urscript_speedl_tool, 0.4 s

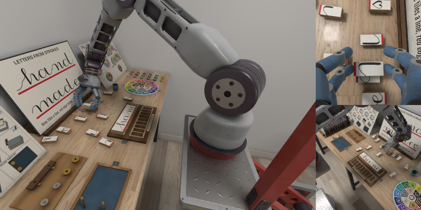R -309 459 669, -9 87 -48, -99 -2 15, 52, tips 18 -34 146, 18 34 146, -18 35 147, -18 -35 147. Base. Camera 521, 5 54 84, 100 -9 0

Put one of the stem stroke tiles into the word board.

speedl(in_tool([-0.087, -0.211, -0.090, -0.03, 0.08, 0.00]), a=5)
rq_move(149)
set_thumb([0.000, 0.000, 0.000])
set_index([0.000, 0.000, 0.000])
set_middle([0.000, 0.000, 0.000])
set_ring([0.000, 0.000, 0.000])
set_base([0.000, 0.000, 0.000])
